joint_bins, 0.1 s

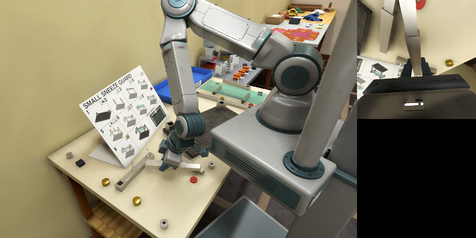R joints -22 65 45 138 52 -63 123, 280 319 69, 42 18 -89, -69 70 -19, 23. Torso joints 606. Base. Camera -186 611 630, 65 -51 -56, -63 -78 -2

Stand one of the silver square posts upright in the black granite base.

124 120 124 129 131 129 111 0 128 128 128 128
